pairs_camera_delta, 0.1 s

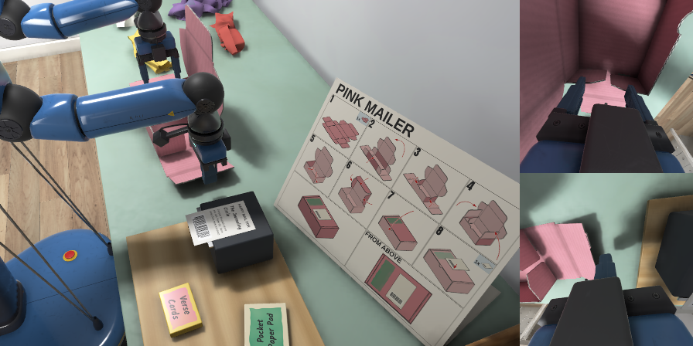R -108 8 961, -3 67 74, 41 68 -60, 0. L -264 -252 1204, 2 73 68, -92 28 -27, 74. Base. Camera 713, 0 -73 -68

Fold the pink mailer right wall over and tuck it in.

R: position x=+0 y=+5 z=+9 rotation rx=-0.2 ry=+0.0 rz=+0.0 | L: position x=-2 y=+8 z=+8 rotation rx=-0.1 ry=-0.6 rz=+0.5 grip=+1
